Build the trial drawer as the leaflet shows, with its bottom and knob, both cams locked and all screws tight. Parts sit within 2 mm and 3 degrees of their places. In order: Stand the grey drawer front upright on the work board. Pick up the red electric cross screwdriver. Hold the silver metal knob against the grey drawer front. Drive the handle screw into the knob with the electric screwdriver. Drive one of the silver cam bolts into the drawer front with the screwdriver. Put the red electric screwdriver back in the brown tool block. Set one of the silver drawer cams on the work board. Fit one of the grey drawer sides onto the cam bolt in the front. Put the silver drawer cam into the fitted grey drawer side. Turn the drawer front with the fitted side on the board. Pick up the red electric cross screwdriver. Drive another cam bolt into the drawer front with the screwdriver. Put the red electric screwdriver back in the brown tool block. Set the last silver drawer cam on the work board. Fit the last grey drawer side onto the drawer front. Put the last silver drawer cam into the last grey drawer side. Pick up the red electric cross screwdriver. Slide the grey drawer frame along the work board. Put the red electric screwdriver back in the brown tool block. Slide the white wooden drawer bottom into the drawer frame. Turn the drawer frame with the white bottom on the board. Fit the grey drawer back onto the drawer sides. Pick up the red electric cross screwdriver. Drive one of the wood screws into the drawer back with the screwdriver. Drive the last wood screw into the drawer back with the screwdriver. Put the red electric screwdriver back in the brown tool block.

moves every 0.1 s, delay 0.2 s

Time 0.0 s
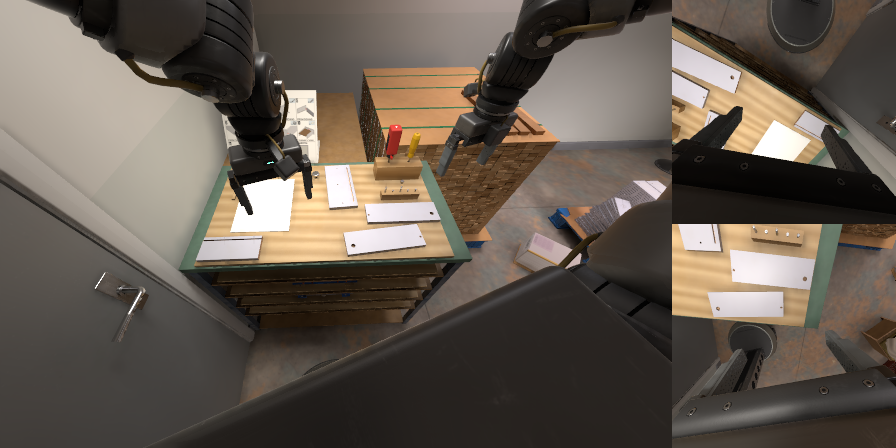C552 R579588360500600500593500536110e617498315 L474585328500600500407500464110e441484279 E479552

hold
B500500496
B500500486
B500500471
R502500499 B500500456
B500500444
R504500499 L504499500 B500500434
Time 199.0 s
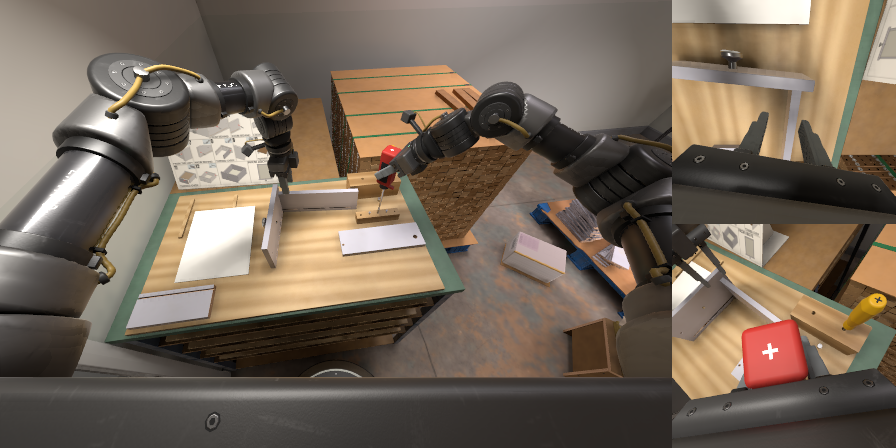C552 R536605379448576538560500580042e619561315 L464621379499600500518500598043e429532328 E500552

L491492452499539499500
L491495453499539500500e467482487
L491498453499539500500e473484488
L491501452499539500500
L491507451499540500500
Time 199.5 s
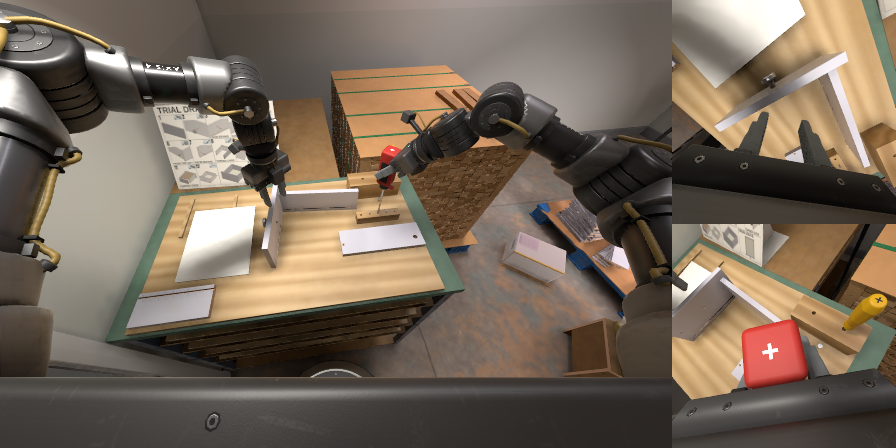C552 R536605379448576538560500580042e619561315 L460615356500600501573500568043e412523322 E500552

L491512453499539500500e476505493
L492516460499533500500
L493517468499526500500
L496511482500516500500
L499506492
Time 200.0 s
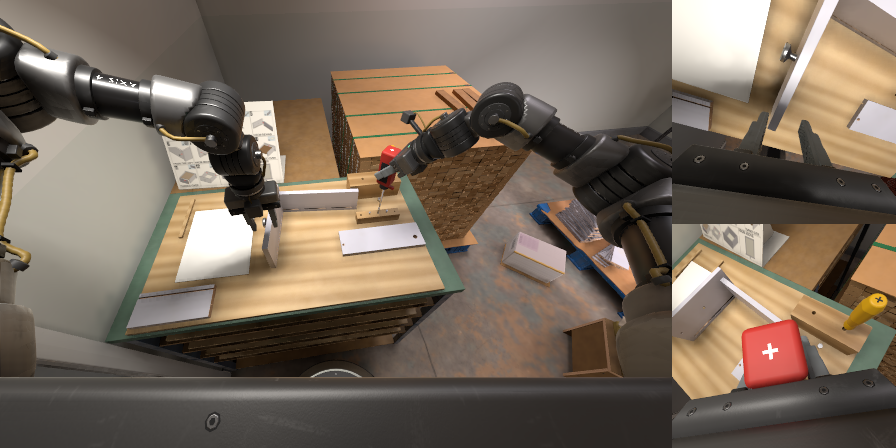C552 R536605379448576539560500580042e619561315 L456620336500600500599500514043e403524320 E500552

hold
L500500499
hold
R500500499 L500506500
R500502499 L501519501499499499500
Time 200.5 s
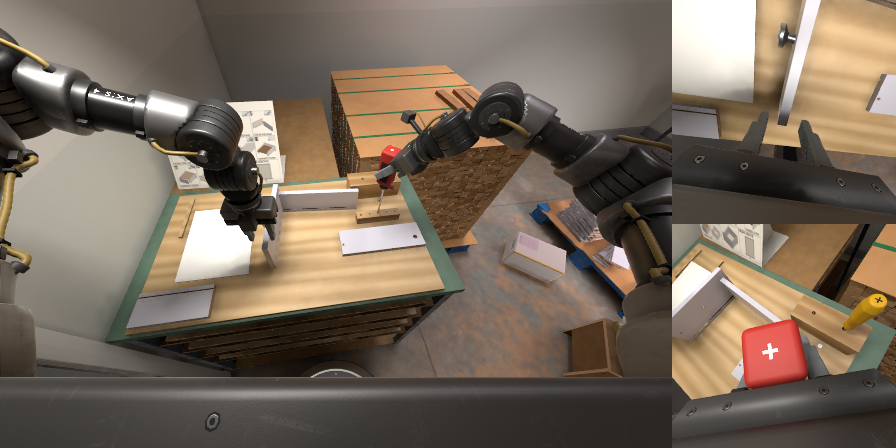C552 R536605379448576539560500580042e619561315 L455622332500600500600500504043e402525319 E500552

R500503500 L501530501
R501504500 L500535501
R500504500 L500531500
L500524500
L500515500
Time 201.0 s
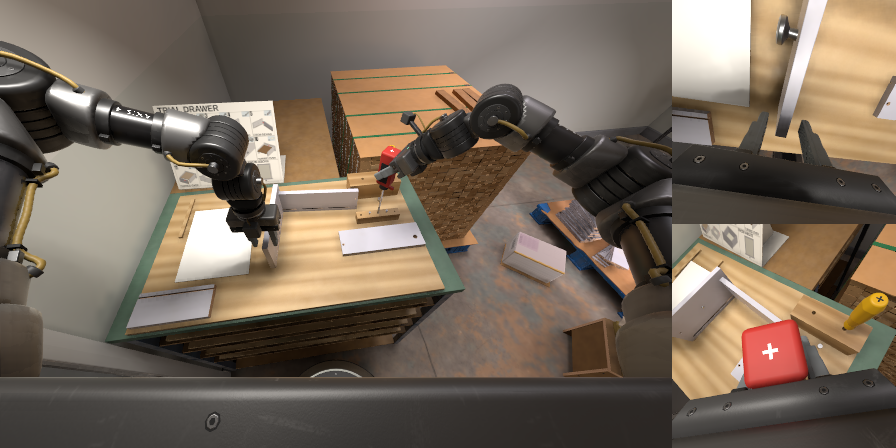C552 R536606379448576539560500580042e619561315 L455633333501600499600500505043e403535322 E500552

hold
hold
hold
L500499500500500500460
L500500500500500500460
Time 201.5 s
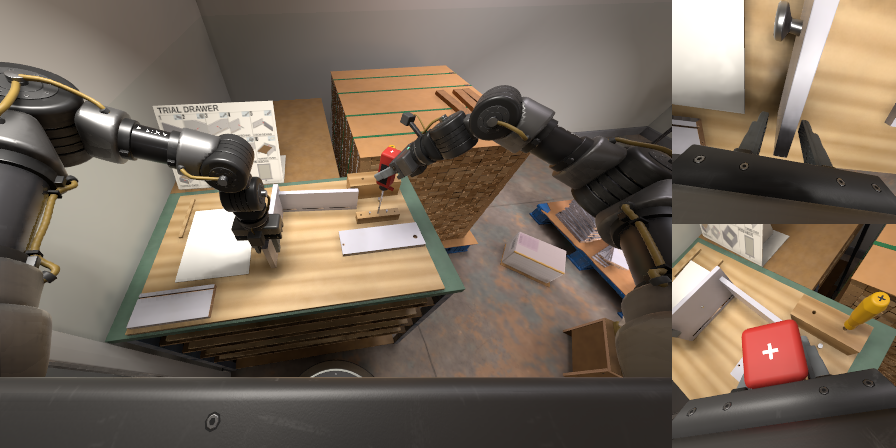C552 R536606379448576539560500580042e619561315 L455638333501600499600499505043e403538323 E500552

L500500500500500500460
L501500500500500500460
hold
hold
L500500500
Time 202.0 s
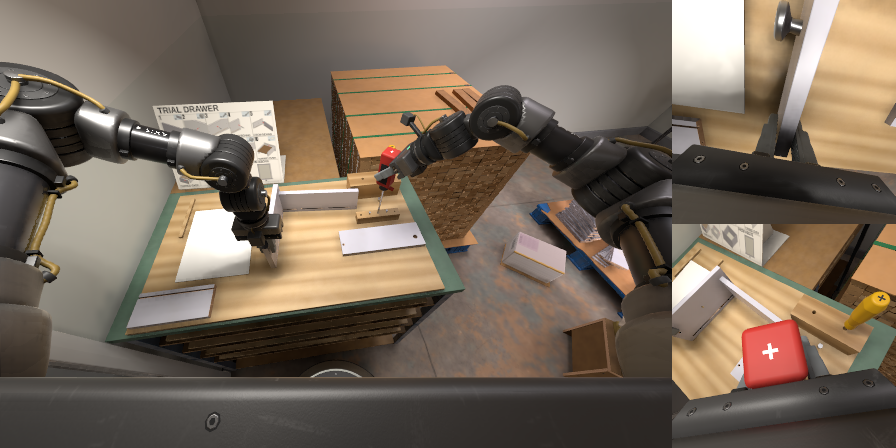C552 R536606379448576539560500580042e619561315 L455638333500600499600500505016e404538323 E500552

hold
hold
hold
hold
hold
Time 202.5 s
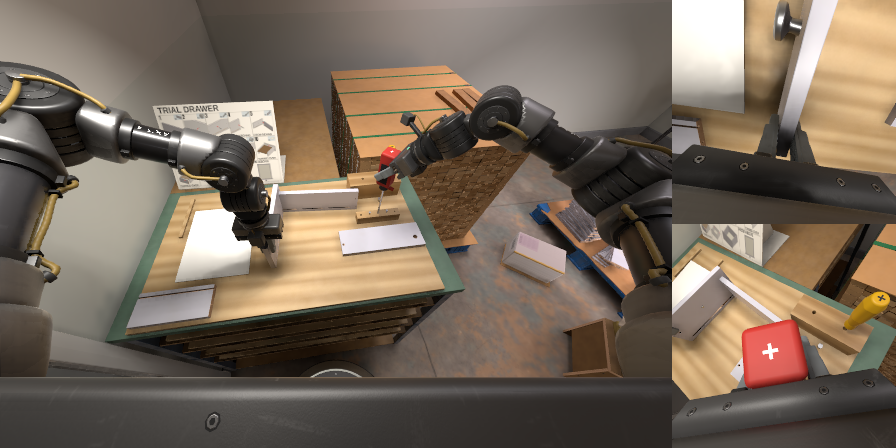C552 R536606379448576539560500580042e619562315 L455638333500600499600500505016e404538323 E500552

hold
R500496500
R500490500
R499480500
R499474500
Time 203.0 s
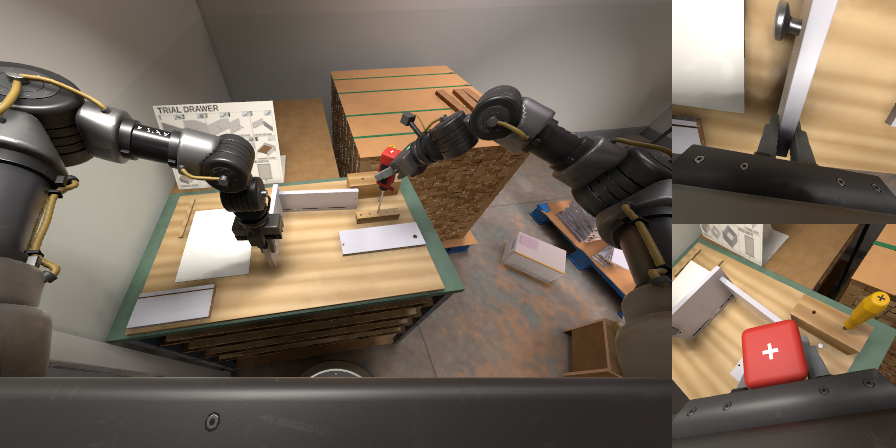C552 R536605379448576538560500580042e619561315 L455638333500600499600500505016e404538323 E500552

R499468500501499500500e499480502
R499466498503496499500e500477502
R496466493508486496500e503476500
R493471488514476492500
R491475485518469489500
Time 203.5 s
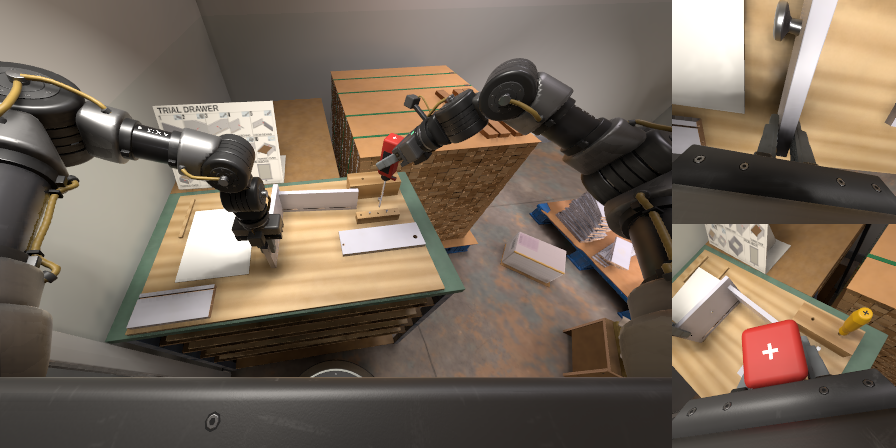C552 R535594379447576539557498582042e619552316 L455638333500600499600500505016e404538323 E500552

R491477484520466488500
R491481483520466489500
R491485483520467490500
R490491483520467491500
R491495484520467491500
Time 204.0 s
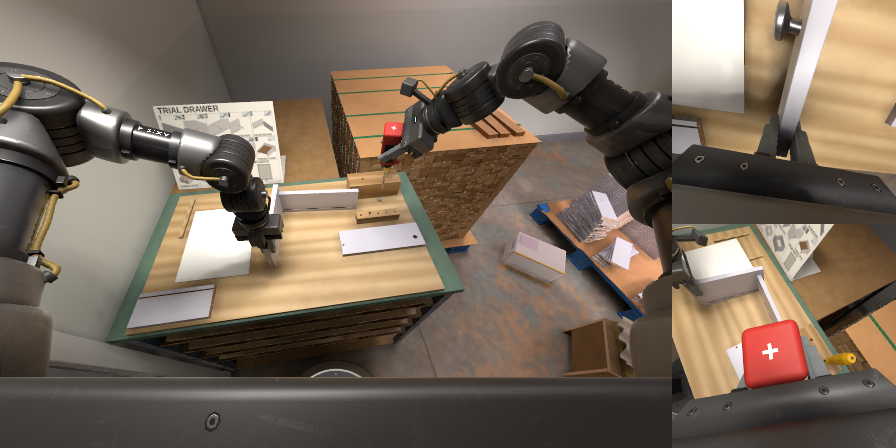C552 R531583372442575533507465593042e620545315 L455638333500600499600500505016e404538323 E500552

R491500484521467491500
R491504484522467492500
R491508483522467493500
R491511483522467493500e504504498
R491513483523468494500e504503497
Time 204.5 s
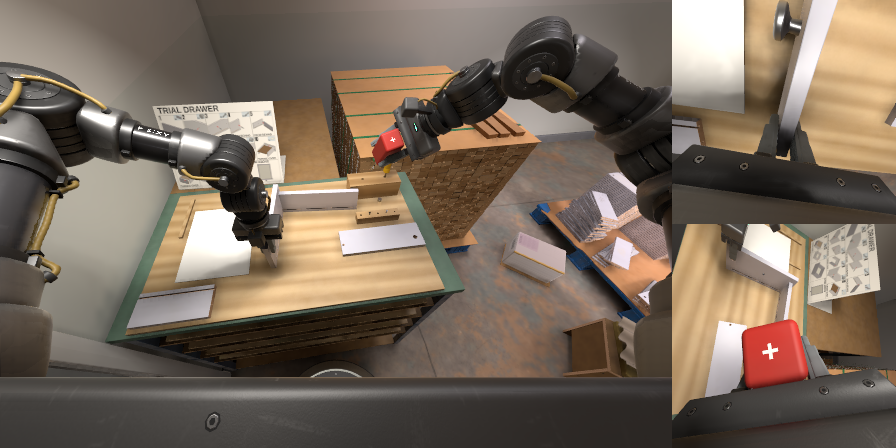C552 R526583363436573525451437560042e621545314 L455638333500600499600500505016e404538323 E500552

R491515483523468495500
R491518483523468495500
R491522483524468496500
R490525483524468496500
R491527483525468497500
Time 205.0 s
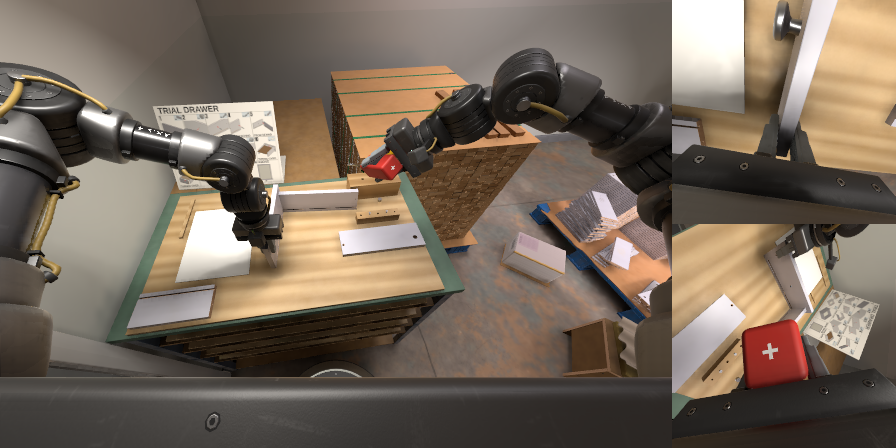C552 R522590356432571518429430508042e623549313 L455638333500600499600500505016e404538323 E500552

R491529483525468498500
R491534482525468499500
R491538482526469500500
R491542482526469500500
R491548483526470500500e498526498
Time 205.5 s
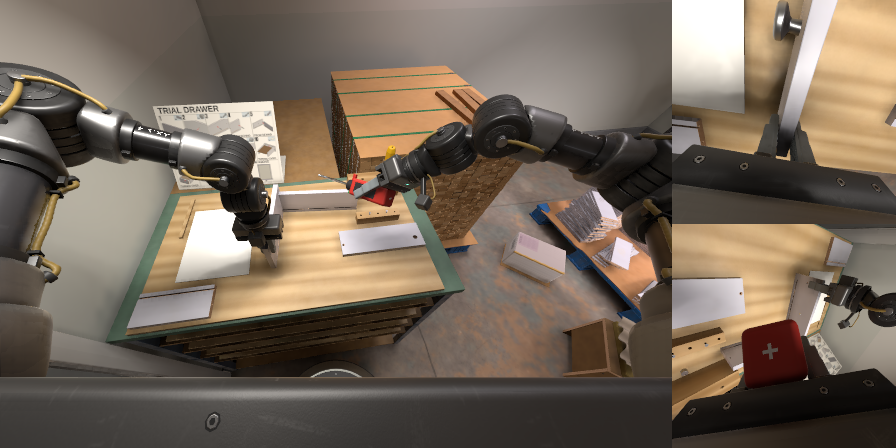C552 R517607348427568508442445440042e623559313 L455638333500600499600500505016e404538323 E500552

R491552483526470501500e496528498
R492555484525472502500e495531497
R492555484525473503500e493533497
R492556485524475503500e491532497
R490552486522477502500
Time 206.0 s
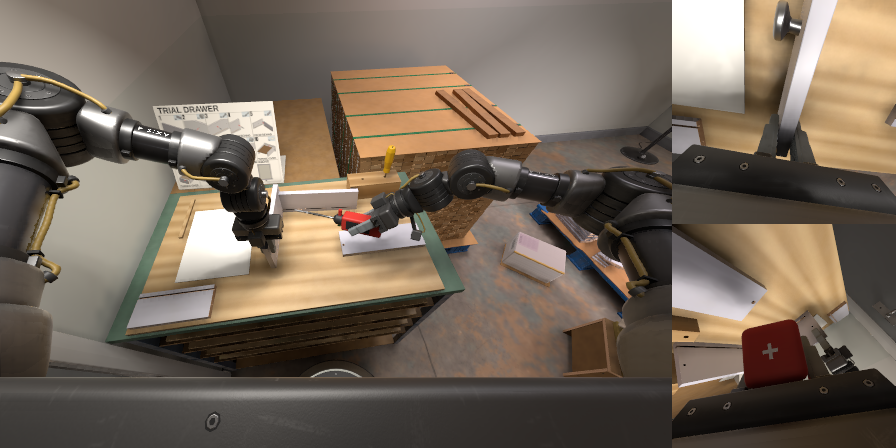C552 R513629340424565501477475406042e621573312 L455638333500600499600500505016e404538323 E500552

R483536489515484501500
R478517493508492501500
R479503497
R486500499
R493499500
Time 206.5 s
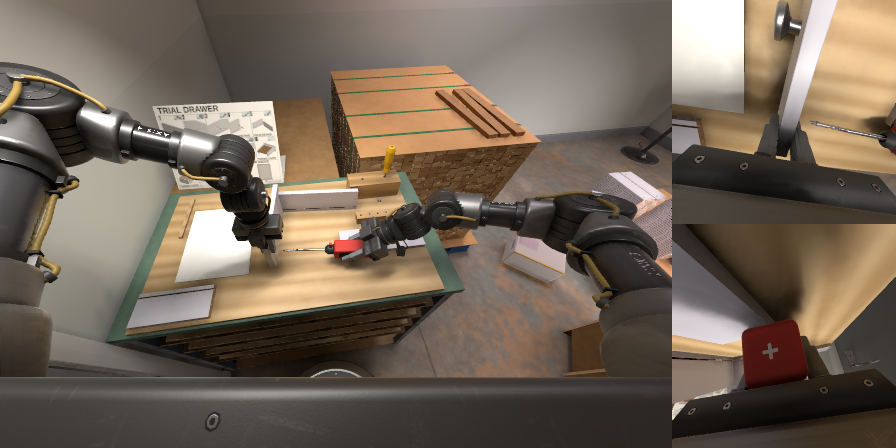C552 R505647335422563496505500400042e613582313 L455638333500600499600500505016e404538323 E500552

hold
hold
hold
R499499498
R497500498
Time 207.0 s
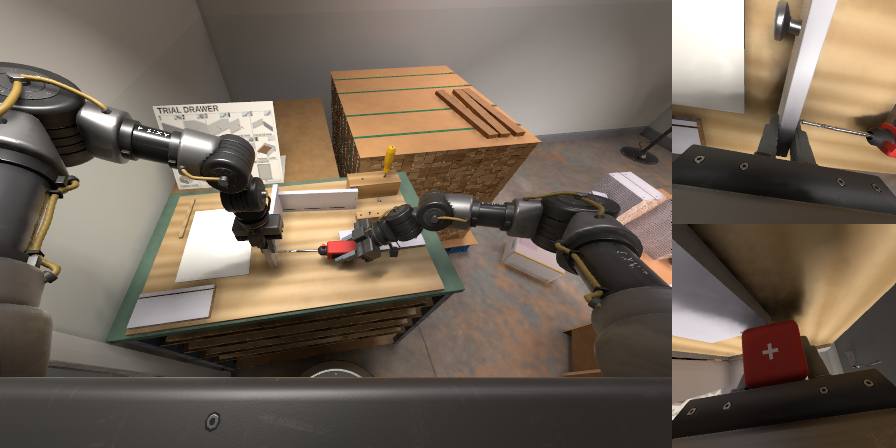C552 R503647335422563497504500400042e612582314 L455638333500600499600500505016e404538323 E500552

R495500498
R495500499
R496499499
hold
hold
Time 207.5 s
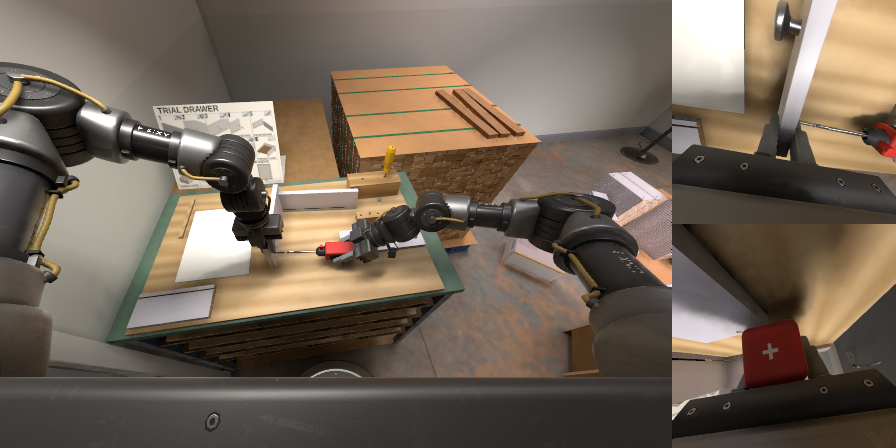C552 R501647335422563497504500400042e611583314 L455638333500600499600500505016e404538323 E500552

hold
hold
hold
R499499500
R498499500
hold
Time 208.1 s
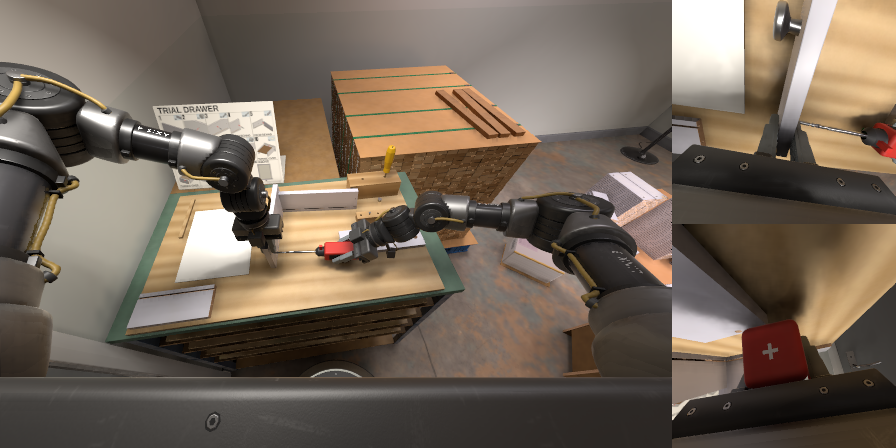C552 R501647335422563497504500400042e610583314 L455638333500600499600500505016e404538323 E500552

R498499499
R498499499
R498498499
R498498500
R498499500
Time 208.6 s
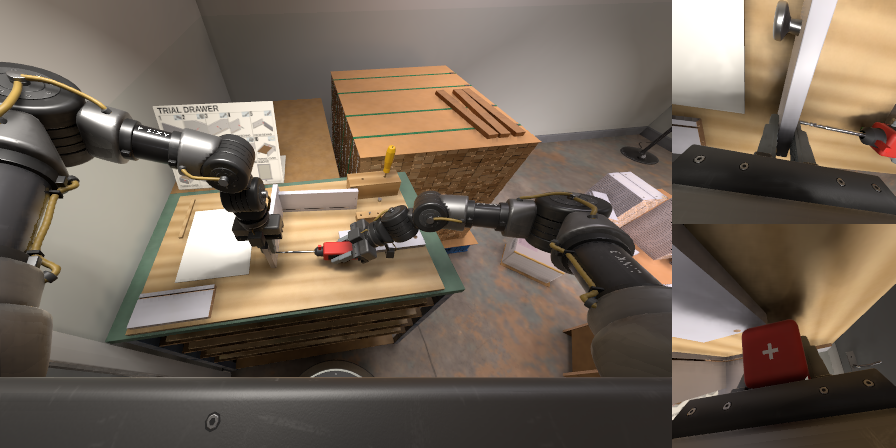C552 R500647335422563497504500400042e610583315 L455638333500600499600500505016e404538323 E500552

R497499499 L501500500
R496499499 L503500500
R495499499 L504500500500499498500
R493499499 L505500500
R492499499 L506500500
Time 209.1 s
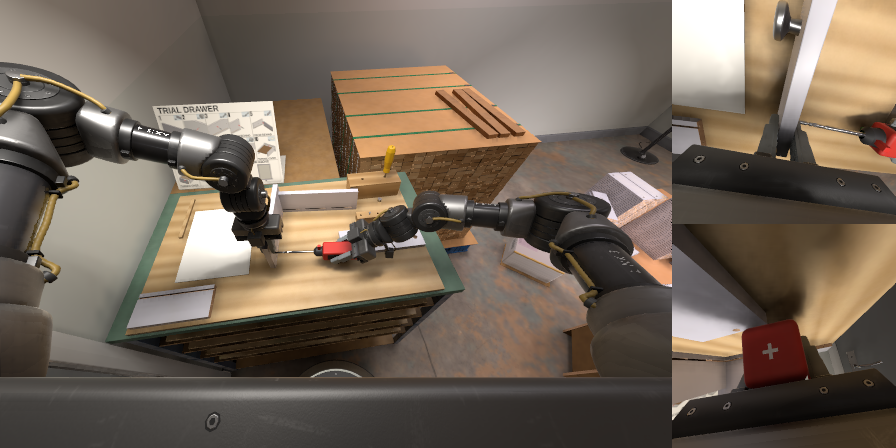C552 R500647335423563497504500400042e609583315 L455638333500600499600500505016e403538323 E500552

R491498499 L507500500
L508500500501499497500
R491498499
hold
R490498499
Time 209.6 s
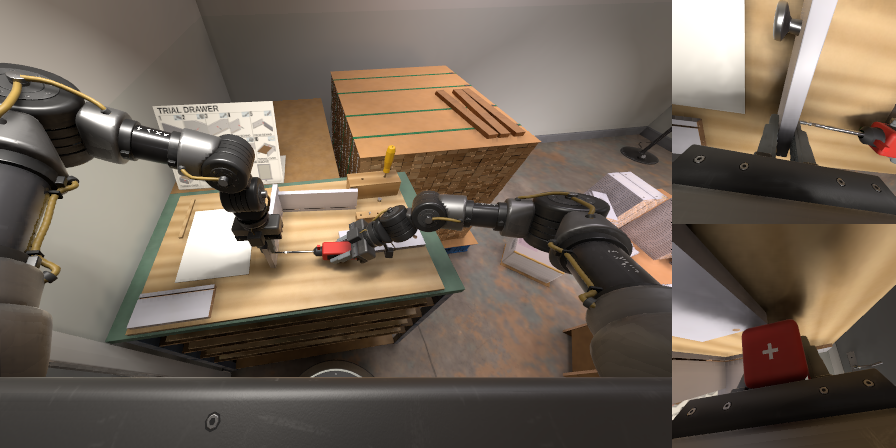C552 R500647335423563497505500400042e609583315 L455638333500600499600500505016e403538323 E500552

hold
hold
L509500500
R491499499
hold
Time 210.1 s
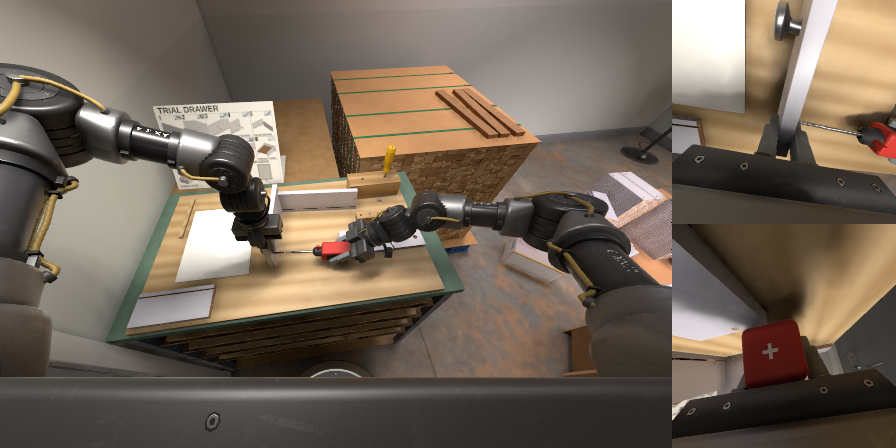C552 R499647335423563497505501400042e609583315 L455638333500600499600500506016e403538323 E500552

hold
hold
R492498499
hold
hold
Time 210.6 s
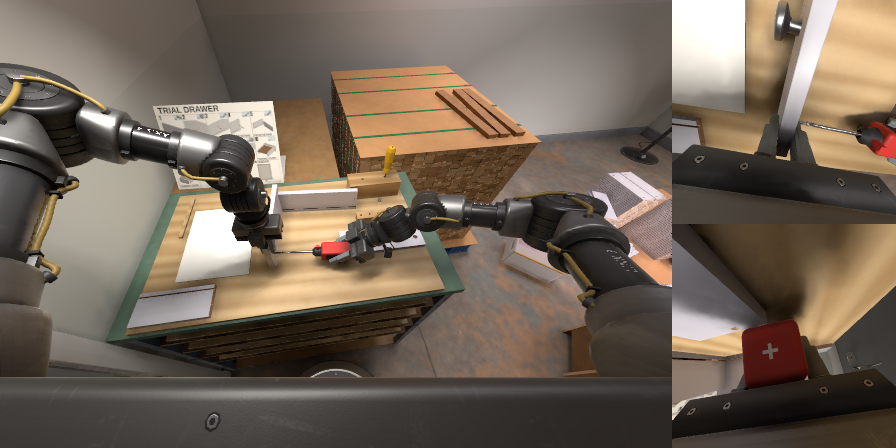C552 R499647335423563497505501400042e609583315 L455638333500600499600500506016e403538323 E500552

hold
hold
hold
hold
hold
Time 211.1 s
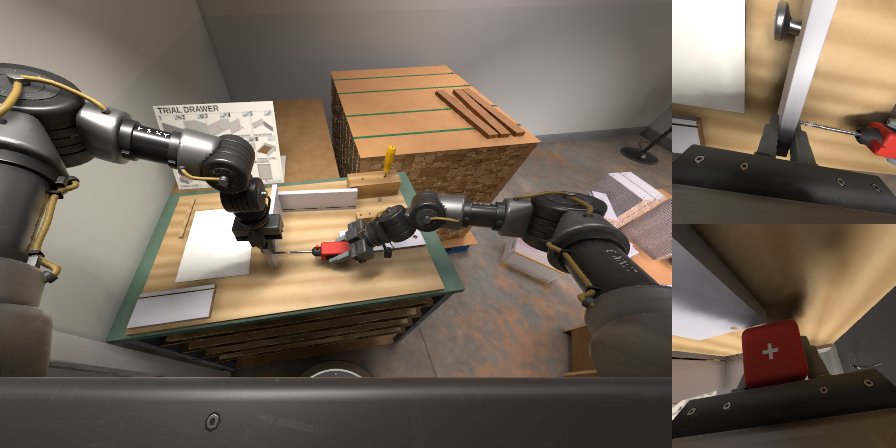C552 R499647335423563497505501400042e608583315 L455638333500600499600500506016e404538323 E500552

hold
R492499499 L509500501
R491499499 L510500501500501496500e501498500
R490498499 Le501499500
R489498499 L511500501
